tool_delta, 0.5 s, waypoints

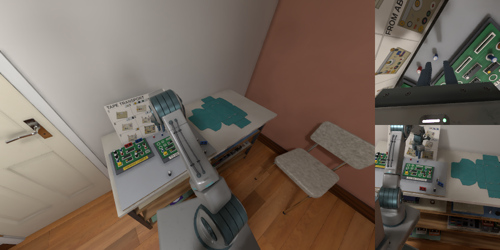R -186 646 629, 0 100 0, 96 0 -29, 24. Base. Camera 727, 0 69 72, 100 0 0

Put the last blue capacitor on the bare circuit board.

R502495547500499505500 B500500500
